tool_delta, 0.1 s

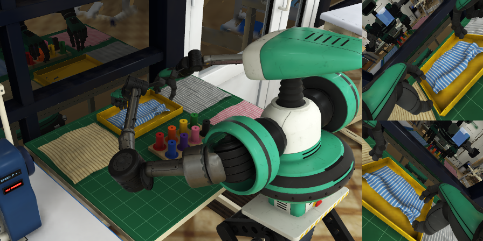R -34 858 1430, -10 99 6, -81 -12 58, 52, tips 15 13 125, 24 80 126, 6 80 126, -10 40 66, -22 40 59. L -169 857 1289, -6 99 11, 50 12 -86, 52, tips 15 -13 124, 23 -80 126, 7 -80 126, -10 -40 66, -21 -39 59. Base. Camera 1764, 2 57 82, 100 -4 0

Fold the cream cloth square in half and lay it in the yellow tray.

R505497486502500500501t500500500i500500500m500500500l500500500 L497505486498501500500t500499500i500500500m500500500r500500500l501500500 B500500500
